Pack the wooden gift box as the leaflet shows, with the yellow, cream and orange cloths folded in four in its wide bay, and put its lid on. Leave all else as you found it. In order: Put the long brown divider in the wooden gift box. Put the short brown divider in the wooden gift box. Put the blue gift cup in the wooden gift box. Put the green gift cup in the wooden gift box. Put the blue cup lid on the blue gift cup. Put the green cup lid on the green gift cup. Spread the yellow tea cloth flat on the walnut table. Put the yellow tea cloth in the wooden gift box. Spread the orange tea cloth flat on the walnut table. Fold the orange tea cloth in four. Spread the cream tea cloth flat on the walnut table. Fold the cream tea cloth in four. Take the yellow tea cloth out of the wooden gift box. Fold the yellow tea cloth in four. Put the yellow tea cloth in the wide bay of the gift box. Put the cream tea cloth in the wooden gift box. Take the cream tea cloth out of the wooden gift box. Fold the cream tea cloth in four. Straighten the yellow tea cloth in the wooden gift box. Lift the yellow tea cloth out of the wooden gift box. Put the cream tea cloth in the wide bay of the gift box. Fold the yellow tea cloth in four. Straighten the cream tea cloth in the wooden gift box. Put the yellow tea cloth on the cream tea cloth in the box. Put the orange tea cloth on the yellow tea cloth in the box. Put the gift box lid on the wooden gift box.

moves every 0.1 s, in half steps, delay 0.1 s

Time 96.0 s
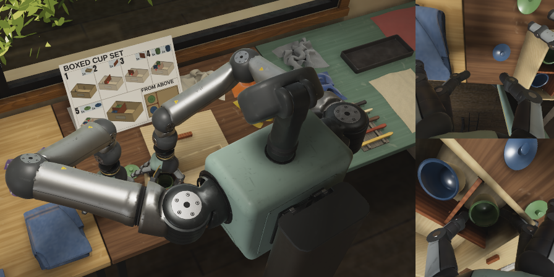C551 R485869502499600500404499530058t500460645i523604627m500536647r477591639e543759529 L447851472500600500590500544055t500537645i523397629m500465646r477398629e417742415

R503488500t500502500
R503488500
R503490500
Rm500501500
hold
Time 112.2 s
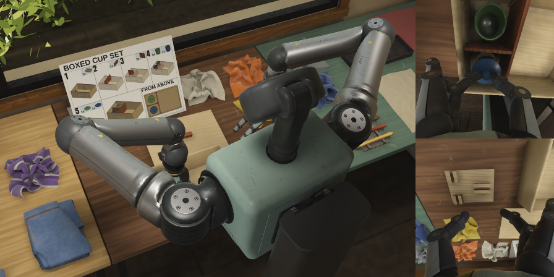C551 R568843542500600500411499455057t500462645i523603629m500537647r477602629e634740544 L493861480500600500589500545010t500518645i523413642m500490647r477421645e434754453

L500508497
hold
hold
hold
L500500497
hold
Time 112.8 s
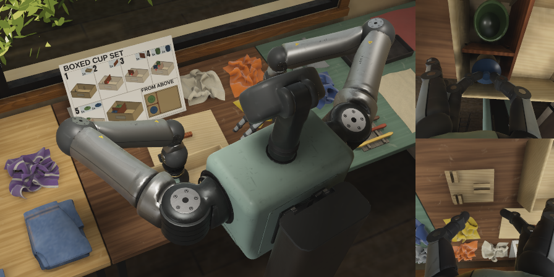C551 R568843542500600500411499455057t500462645i523603629m500537647r477602629e634740544 L493862480500600500589500545010t500518645i523413642m500490647r477421645e434755453

L500502497
L500504497
L500506497
L500506497
L500506497
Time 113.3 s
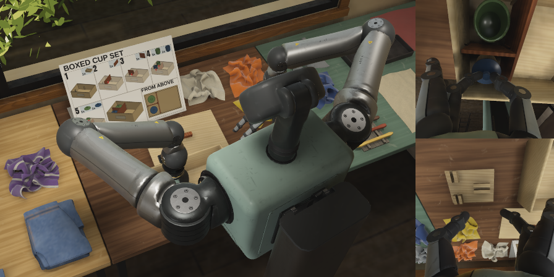C551 R568843542500600500411499455057t500462645i523603629m500537647r477602629e634740544 L493864480500600500589500545010t500518645i523413642m500490647r477421645e434756453

L501504498
L501504498
L500506497500500500500
hold
hold
L500508497
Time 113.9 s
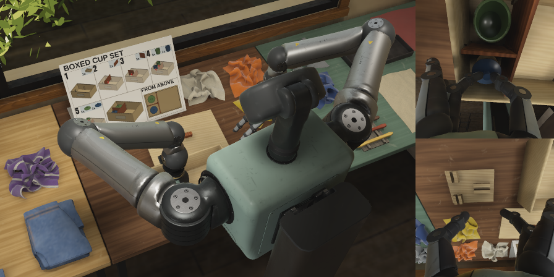C551 R568843542500600500411499455057t500462645i523603629m500537647r477602629e634740544 L493864480500600500589500545010t500519645i523413642m500490646r477421645e435756453

L500510497
L500512497
L500514497
L500514497500500500500
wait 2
L500510497
L500504497
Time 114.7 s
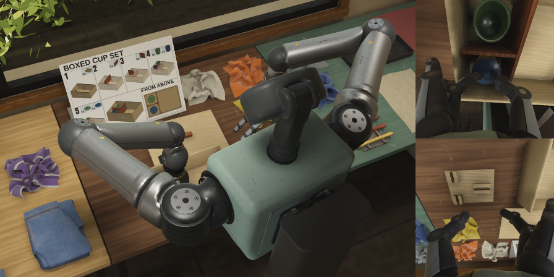C551 R568843542500600500411499455057t500462645i523603629m500537647r477602629e634740544 L493864480500600500589500545010t500518645i523413642m500490646r477421645e435756453

L500500497
R500498497 L500496497
L500492497
L501490496
L501492496
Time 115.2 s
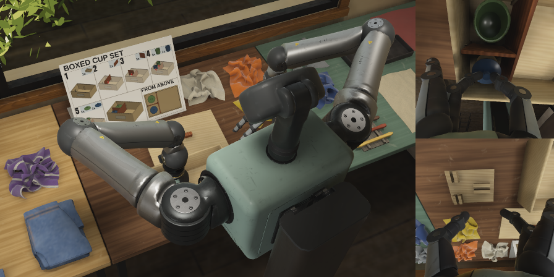C551 R568843542500600500411499455057t500462645i523603629m500537647r477602629e634740544 L493863480500600500589500545010t500518645i523413642m500490647r477421645e435756453

hold
hold
hold
L498494499
L500490497
L500490497
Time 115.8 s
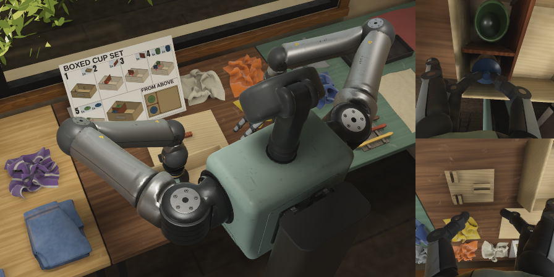C551 R568843542500600500411499455057t500462645i523603629m500537647r477602629e634740544 L493862480500600500589500545010t500518645i523413642m500490647r477421645e434755453

L500490497
Le503492502
hold
hold
hold
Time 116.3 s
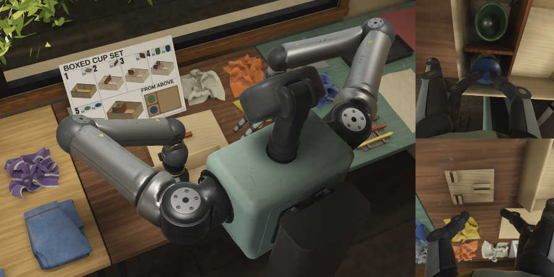C551 R568843542500600500411499455057t500462645i523603629m500537647r477602629e634740544 L493861480500600500589500545010t500518645i523413642m500490647r477421645e435753453

L501500498
L501502498
L500506497
L500508497
L500506497
L500506497
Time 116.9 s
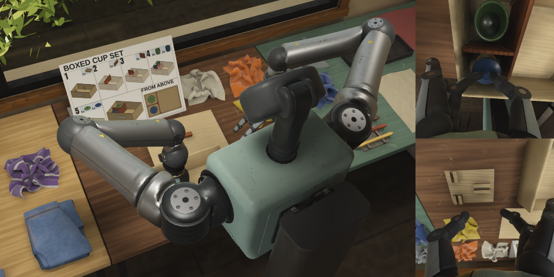C551 R568843542500600500411499455057t500462645i523603629m500537647r477602629e634740544 L493862480500600500589500545010t500518645i523413642m500490647r477421645e435754454

L500508497
L500508497
L500508497
L500508497
L500510497
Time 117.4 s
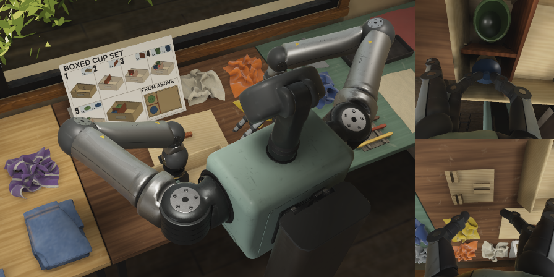C551 R568843542500600500411499455057t500462645i523603629m500537647r477602629e634739544 L493864480500600500589500545010t500519645i523413642m500490646r477421645e435756454

L500514497
L500516497
L500520497
L500522497
L498524496
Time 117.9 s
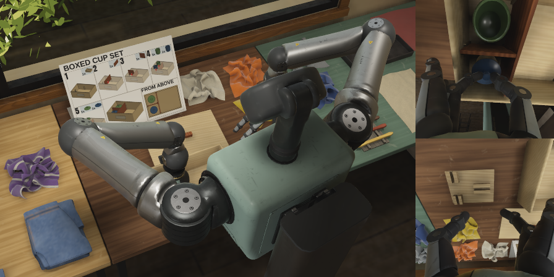C551 R568843541499600500411499455057t500462645i523603629m500537647r477602629e633739544 L493864480500600500589500545011t500518645i523413642m500490646r477421645e435756454

hold
hold
L498516496
L498510496
L500502497
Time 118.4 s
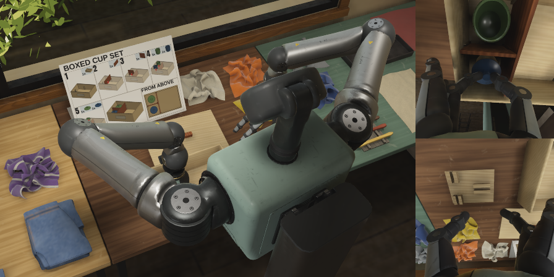C551 R568843542500600500411499455057t500462645i523603629m500537647r477602629e633740544 L493864480500600500589500545010t500518645i523413642m500490646r477421645e435756453

L500496497
L500496497
hold
hold
hold
Lt500494498m500509497
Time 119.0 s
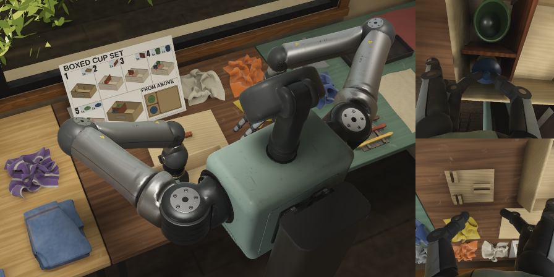C551 R568843542500600500411499455057t500462645i523603629m500537647r477602629e634739544 L493864480500600500589500545010t500518645i523413642m500490647r477421645e435756454

Lt500498499i500499500m500503499
Lt500501500m500499500
hold
Lt500501500m500499500
Lt500501500m500499500
Lt500503500m500497500
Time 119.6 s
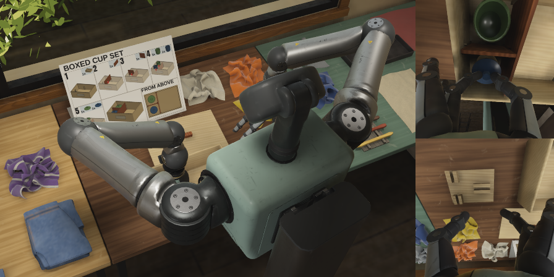C551 R568843542500600500411499455057t500462645i523603629m500537647r477602629e634739544 L493864480500600500589500545014t500520645i523413641m500488647r477421645e435756453

Lt500505500m500496500
hold
Lt500502500i500494496m500495500r500490495
Lt500499500i500489492r500486492
Lt500497500r500483489
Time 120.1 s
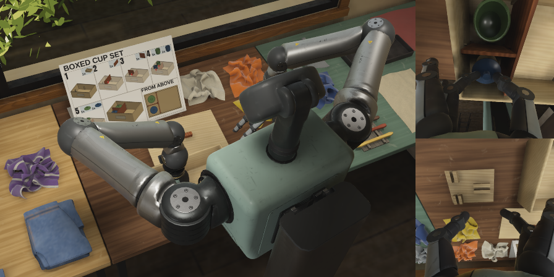C551 R568843542500600500411499455057t500462645i523603629m500537647r477602629e634740544 L493864480500600500589500545023t500524645i523410639m500483647r477417643e435756453

Li500491493r500486490
Li500494495m500498500
Lr500495496
Lt500499500i500499499
Lm500498500
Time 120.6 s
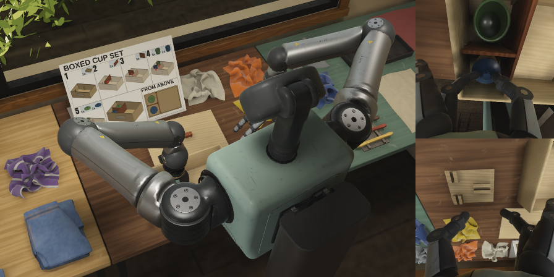C551 R568843542500600500411499455057t500462645i523603629m500537647r477602629e634740544 L493864480500600500589500545021t500521645i523401632m500482647r477400632e435756454

L500498497m500497500
L500488497
L500476497
L500462497m500499500
L497454500i500497497m500501500r500498499
L487456510i500496497r500498498
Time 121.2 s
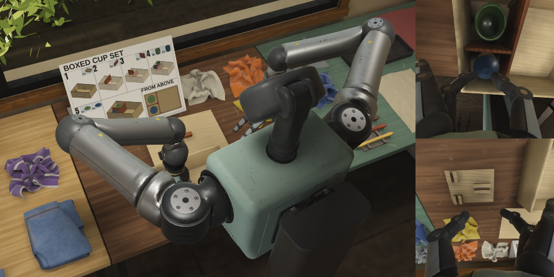C551 R568843542500600500411499455057t500462645i523603629m500537647r477602629e634740544 L493857480500600500589500545023t500521645i523401632m500480647r477399631e434751453

L474462520
L458478533r500499499
L448490546r500496496e491480488
L443498549r500496496
L442500551
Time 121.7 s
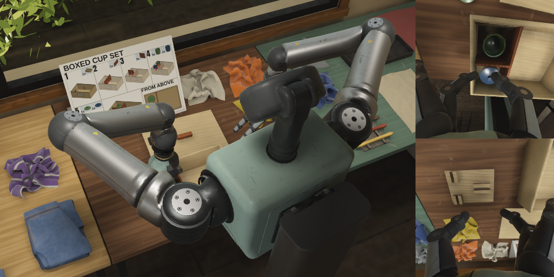C551 R568843542500600500411499455057t500462645i523603629m500537647r477602629e634739544 L483851489500600500589500545022t500521645i523398629m500481647r477400632e432746450

L443500549r500498498
L442498551
L444500548
L444500548
L443500549502500501500r500497498
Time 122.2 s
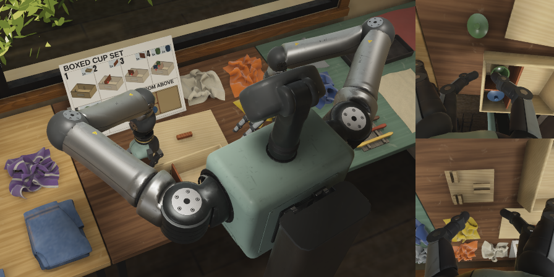C551 R568843542500600500411499455057t500462645i523603629m500537647r477602629e634739544 L466852505500600500589500545022t500521645i523397629m500481647r477401633e432745450

L444500548
L452512541r500496496
L461526533
L475548521
L487562510r500499499
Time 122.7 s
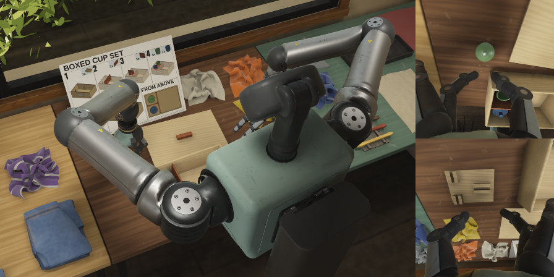C551 R568843542500600500411499455057t500462645i523603629m500537647r477602629e634739544 L454858516500600500589500545022t500521645i523397629m500481647r477398629e435749454

L493564505
L496556502
L499548502
L497538500
L497528500
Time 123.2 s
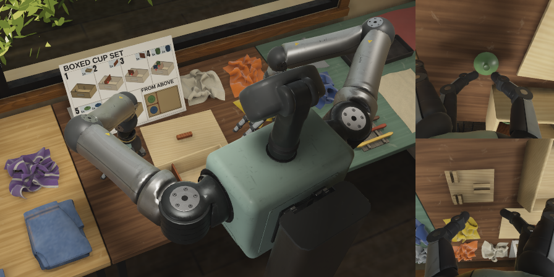C551 R568843542500600500411499455057t500462645i523603629m500537647r477602629e634739544 L453873518500600500589500545022t500521645i523397629m500481647r477397629e439758457

L498520499
L498508499
L500502497
hold
hold
L501504498
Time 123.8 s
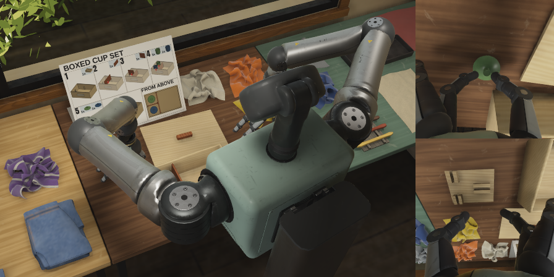C551 R568843542500600500411499455057t500462645i523603629m500537647r477602629e634739544 L453876518500600500589500545022t500521645i523397629m500481647r477397629e439760458

L500510500
L500514500
L501512498
L501506498
hold
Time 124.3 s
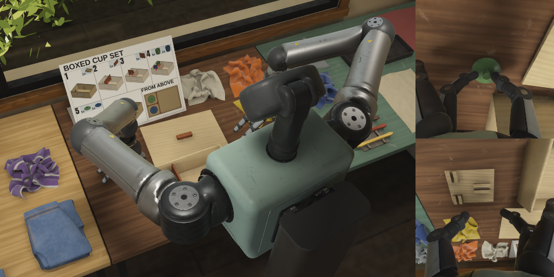C551 R568843542500600500411499455057t500462645i523603629m500537647r477602629e634739544 L453879518500600500589500545022t500521645i523397629m500481647r477397629e441763459

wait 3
Lt500496500m500503500
Lt500494500m500505500
hold
Lt500494500m500505500
Lt500499500m500505500
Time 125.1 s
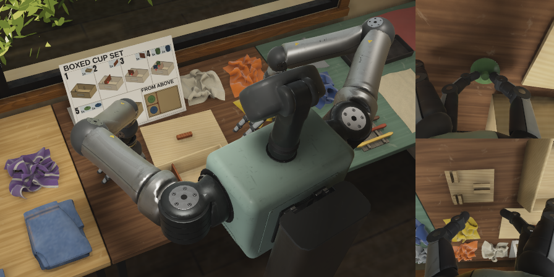C551 R568843542500600500411499455057t500462645i523603629m500537647r477602629e634739544 L453879518500600500589500545014t500517645i523397629m500485647r477397629e441762459

Lm500505500
Lt500497499m500502499
Lt500493497i500502502m500506497r500502502
Lt500489496i500506505m500510495r500505504
Lt500488496m500513495r500506505
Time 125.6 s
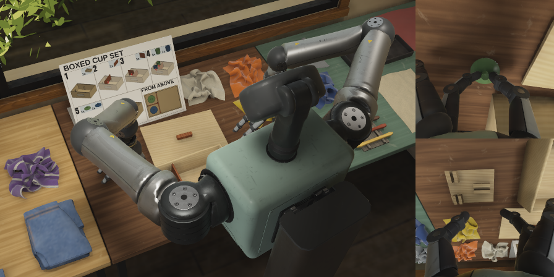C551 R568843542500600500411499455057t500462645i523603629m500537647r477602629e634739544 L453879518500600500589500545012t500516645i523398630m500487646r477398629e441762459

Lt500489496i500506505r500506505
Lt500490496i500506505r500506505
Li500506505r500506505
Li500507505r500507505
Lr500507504
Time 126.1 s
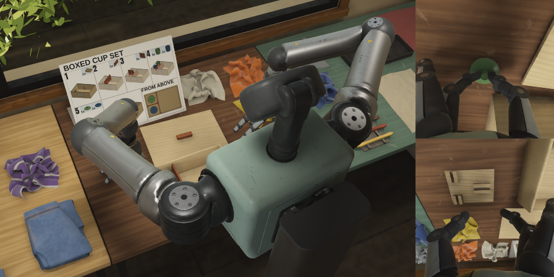C551 R568843542500600500411499455057t500462645i523603629m500537647r477602629e634739544 L453879518500600500589500545010t500515645i523408638m500487646r477408638e441762459

L500494497r500507504
L500484497i500503502r500507504
L500472497i500503502r500507504
L500460497
L500448497i500501500r500505502
